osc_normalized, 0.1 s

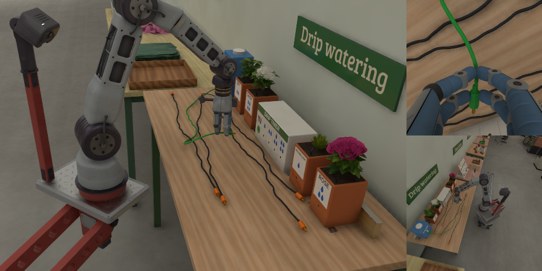R 693 -248 86, 1 -4 -100, 94 33 0, 0, tips 19 -4 147, 18 9 148, -18 12 145, -18 -12 145. Base. Camera -491 -859 777, 76 45 -47, 52 -85 4

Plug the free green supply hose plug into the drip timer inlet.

[0.080, -0.005, -0.023, 0.001, -0.001, 0.111, 1.00, 0.000, 0.000, 0.000, 0.000, 0.000, 0.000, 0.000, 0.000, 0.000, 0.000, 0.000, 0.000, 0.000, 0.000, 0.000]
